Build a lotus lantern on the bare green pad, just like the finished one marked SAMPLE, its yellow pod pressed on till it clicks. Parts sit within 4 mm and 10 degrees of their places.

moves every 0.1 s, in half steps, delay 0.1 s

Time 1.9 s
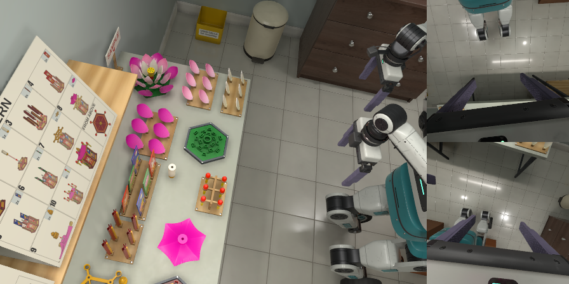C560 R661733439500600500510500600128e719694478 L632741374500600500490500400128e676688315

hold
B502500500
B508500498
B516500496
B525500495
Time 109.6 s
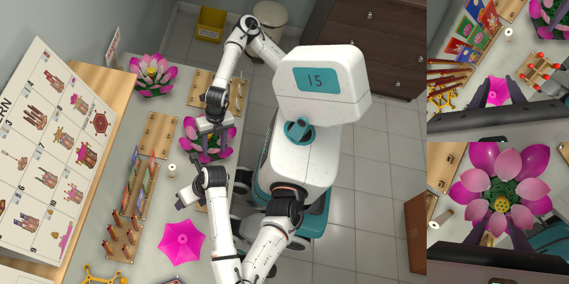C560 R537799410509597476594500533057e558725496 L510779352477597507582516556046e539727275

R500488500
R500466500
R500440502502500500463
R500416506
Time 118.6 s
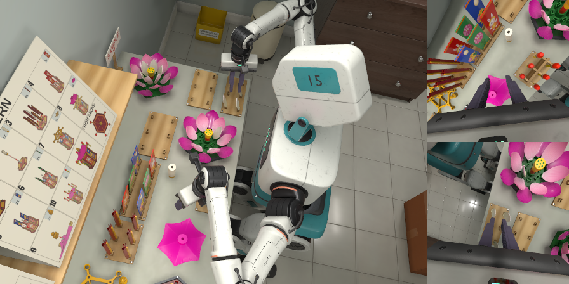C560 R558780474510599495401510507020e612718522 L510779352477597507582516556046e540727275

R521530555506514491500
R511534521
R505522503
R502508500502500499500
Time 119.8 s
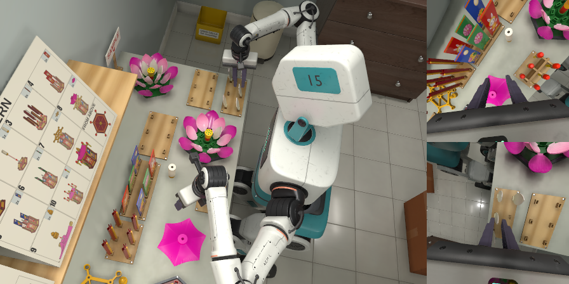C560 R564793487516599497403516519020e618729526 L510779352477597507582516556046e539727275

hold
hold
hold
hold
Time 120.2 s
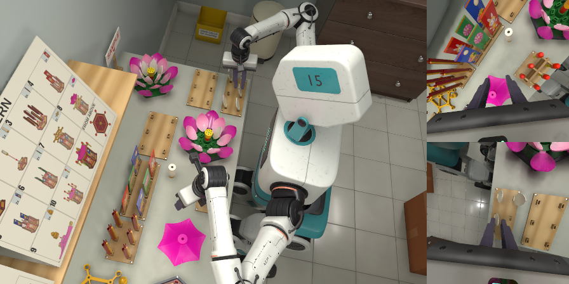C560 R564794486516599497403516519006e618731527 L510779352477597507582516556046e539727275

hold
R500498500
R500482500
R499460498500498500500
R491432487498486501500
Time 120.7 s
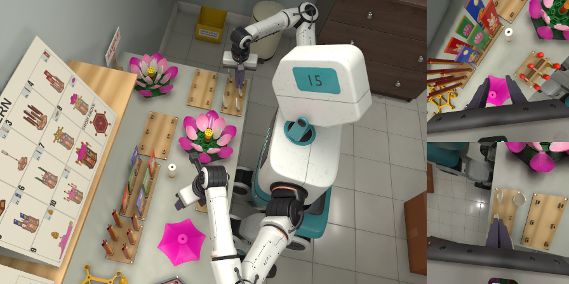C560 R564793486516599497403516519002e618730526 L510779352477597507582516556046e539727275

R485412471495468503500
R478418449494442507500
R473436429494420509500e451438473
R469458418494408509500e444442469
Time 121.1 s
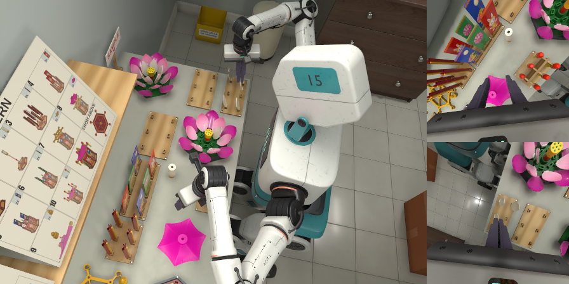C560 R561776480513599498401513493002e613722524 L510779352477597507582516556046e539727275

R469474413494406509500e442454469
R470486414494404509500e438464468
R470492414494404507500e437470465
R470494414496404507500e432474460
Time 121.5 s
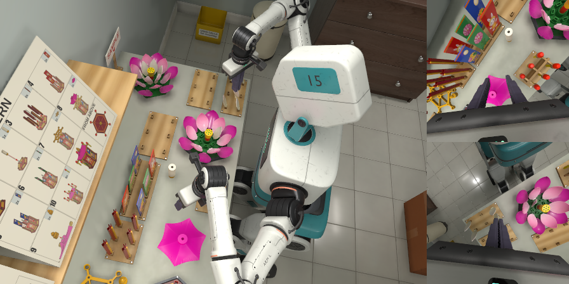C560 R555769462507600502429507430002e600710516 L510779352477597507582516556046e539727275

R469494413498404508500e431478455
R469492413500404506500e429482449
R469492413503406505500e428486444
R468492415503406505500e431490441
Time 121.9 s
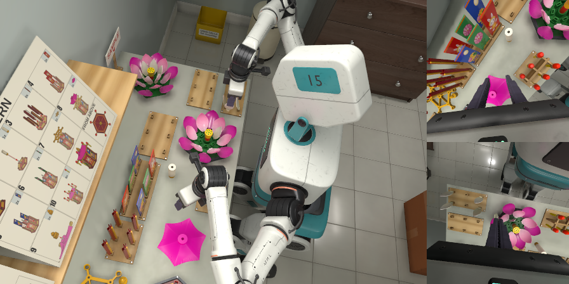C560 R548768443500600505494505400002e584704505 L510779352477597507582516556046e539727275

R470498416505406503500e433496438
R474514423505414503500e439504441
R478534434505428503500
R486564459503454503500
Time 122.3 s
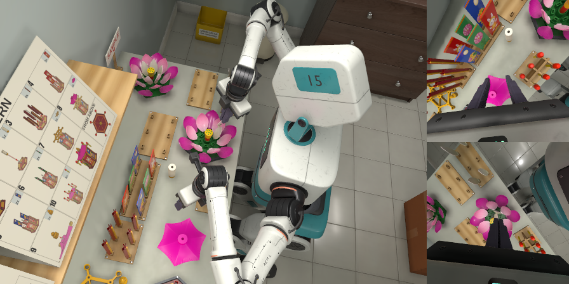C560 R542768425494600507559510420002e569703491 L510779352477597507582516556046e539727275

R494586484502480500500
R499576498
R500552500
R500526500
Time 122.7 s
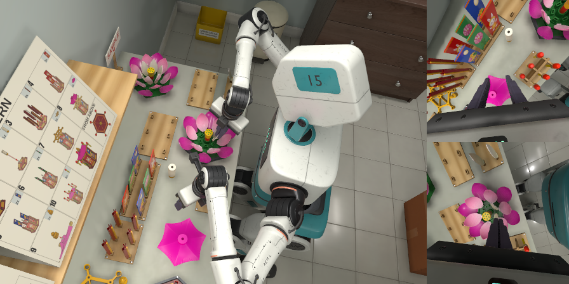C560 R540783419491599508575512435002e561709487 L510779352477597507582516556046e539727275

hold
hold
hold
R500502500
R500504500
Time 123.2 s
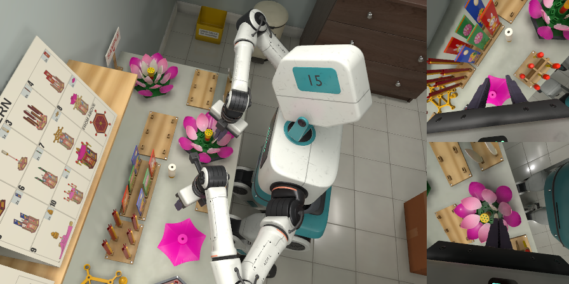C560 R540787419491599508575512435002e560711487 L510779352477597507582516556046e539727275

R500508500
R500512502
R500514502
R500514500
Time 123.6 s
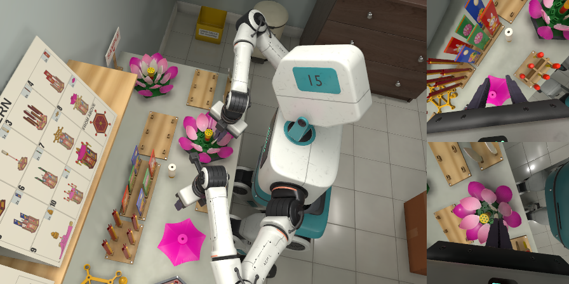C560 R540788419491599508575512435002e559711487 L510779352477597507582516556046e539727275

R500510500
hold
hold
hold
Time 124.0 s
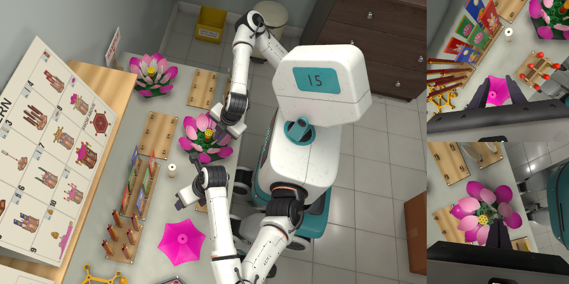C560 R540790419491599508575512435002e559712487 L510779352477597507582516556046e539727275

R500500500500500500512
hold
hold
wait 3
R502486499
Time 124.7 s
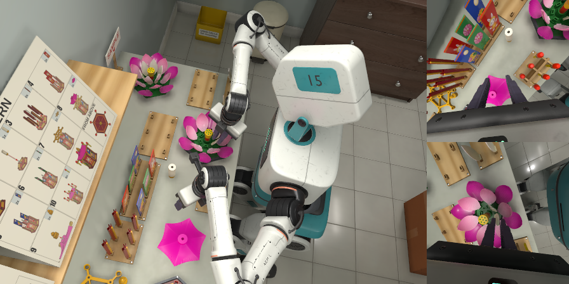C560 R540790419491599508575512435014e559712487 L510779352477597507582516556046e539727275

R505464497
R507438506500496498506
R507412522499492496500
R509414552498484491500
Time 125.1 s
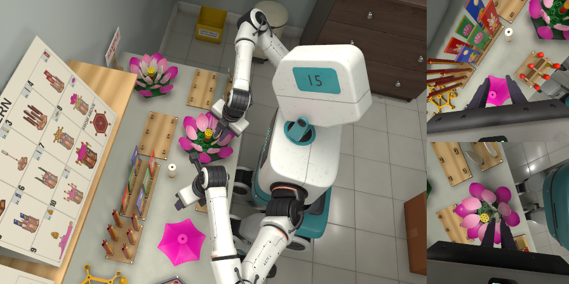C560 R541783420491599508576511436014e561710488 L510779352477597507582516556046e539727275

R510440589495474486500e553516576
R508472615494468482500e559540592
R506496628495466480500e556558587
R506514628492466482500e559564577
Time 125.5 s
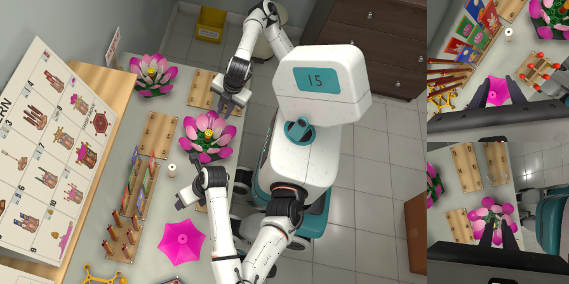C560 R542769437499600503587502450020e572713503 L510779352477597507582516556046e539727275

R507528626492466482500e561562567
R510546614494470484500e561546551
R512566592495474488500e554544541
R511570561496482493500e536542528
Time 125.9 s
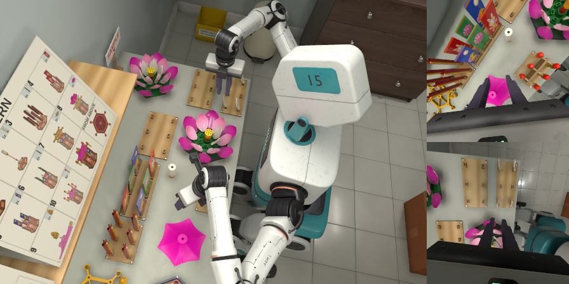C560 R544775464512599497595488473020e586725518 L510779352477597507582516556046e540727275

R509560529499492496500e519528515
R506538508
hold
R500504498
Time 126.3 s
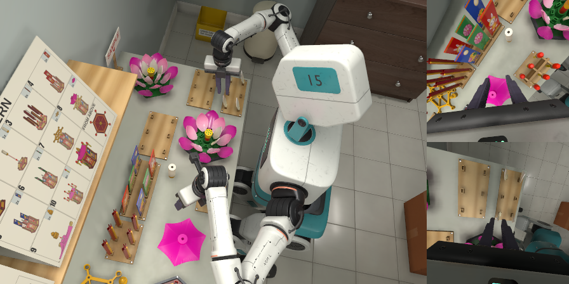C560 R546787472516599496597483481020e592732523 L510779352477597507582516556046e539727275

hold
hold
R500510500
R502522500
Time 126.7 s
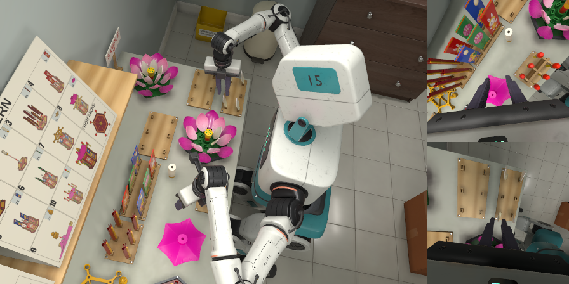C560 R546787471516599497597484481020e592732523 L510779352477597507582516556046e539727275

R504528499
R504528499
R504522499
R502514500500500500480
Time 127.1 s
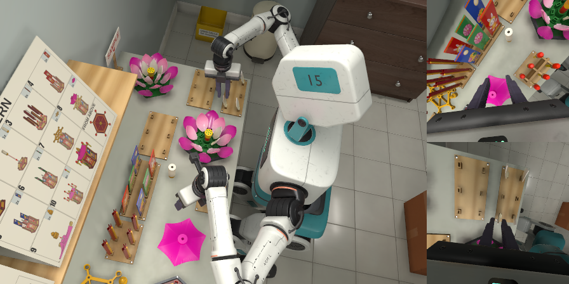C560 R547793471516599497597484481020e592734523 L510779352477597507582516556046e539727275

R502508500
hold
hold
hold
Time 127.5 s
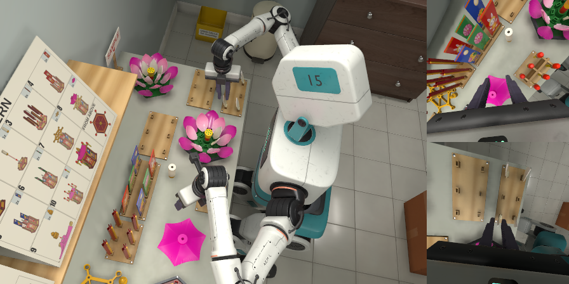C560 R547795471516599497597484481011e592735524 L510779352477597507582516556046e539727275

hold
R498496500
R498480500
R493460494
R480438474500494500500
